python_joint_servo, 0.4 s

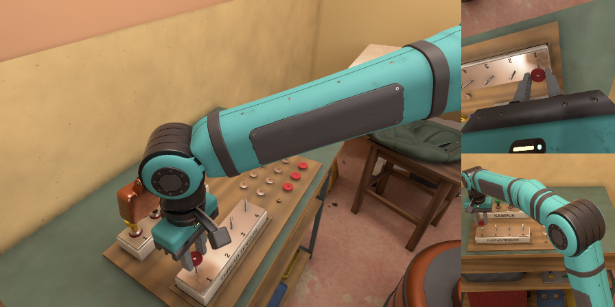R joints -20 22 85 0 72 36, 818 271 828, 0 0 -100, 28 96 0, 29. Camera 646 530 1279, 27 -76 -59, -95 -30 -4
arm.servo_j([-0.344, 0.380, 1.491, -0.003, 1.262, 0.626])
arm.gripper.move(0.029)

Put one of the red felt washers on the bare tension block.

arm.servo_j([-0.342, 0.384, 1.505, -0.003, 1.244, 0.624])
arm.gripper.move(0.001)
